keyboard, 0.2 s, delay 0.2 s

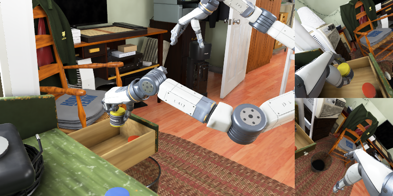R 154 217 1095, 0 100 0, -87 0 49, 96, tips 15 -12 123, 21 106 124, 4 106 125, -13 107 122, -28 104 102. L -95 402 850, -15 94 31, 86 28 -42, 40, tips 15 -17 125, 24 -73 125, 7 -72 125, -10 -43 56, -22 -42 51. Camera 1217, 0 38 93, 100 -1 0

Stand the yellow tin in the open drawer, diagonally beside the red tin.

L> f1 w1 x15
